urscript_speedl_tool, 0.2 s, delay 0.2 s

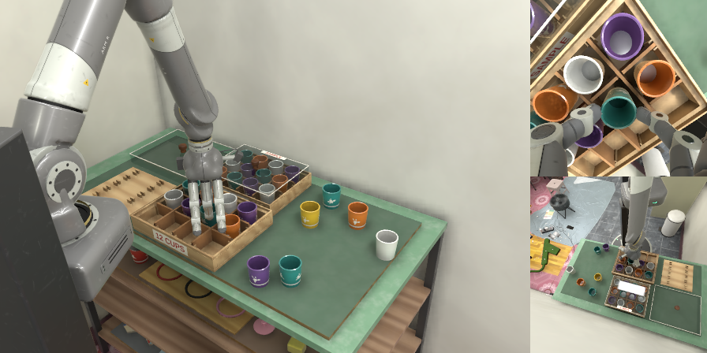R -184 739 1067, 0 100 -1, 13 -1 -99, 47, tips 0 -36 176, 30 126 156, 0 34 178, -30 126 155. Base. Camera 835, -2 52 85, 100 5 0

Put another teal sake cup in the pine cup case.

speedl(in_tool([0.000, 0.000, 0.012, 0.00, 0.00, 0.00]), a=5)
rq_move(201)
set_thumb([0.000, 0.000, 0.000])
set_index([0.000, 0.000, 0.000])
set_middle([0.000, 0.000, 0.000])
set_ring([0.000, 0.000, 0.000])
set_base([0.000, 0.000, 0.00])
